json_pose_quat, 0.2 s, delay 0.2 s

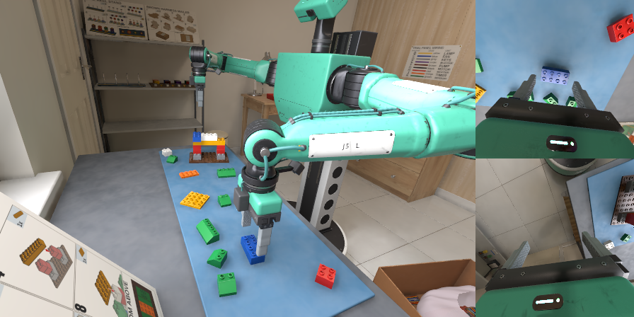R 464 -319 192, 0 -2 -100, 18 98 -2, 110. L 569 465 60, -1 0 -100, 10 99 0, 76. Base. Camera 776 788 401, -40 -82 -40, -91 42 6
{"right": {"position": [0.464, -0.319, 0.192], "rotation": [0.001, 0.092, 0.996, -0.008], "gripper": 0.110}, "left": {"position": [0.569, 0.465, 0.060], "rotation": [0.004, -0.052, -0.999, 0.002], "gripper": 0.076}, "base": [0.000, 0.000, 0.000]}

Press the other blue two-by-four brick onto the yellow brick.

{"left": {"position": [0.568, 0.465, 0.029], "rotation": [0.004, -0.053, -0.999, 0.002]}}
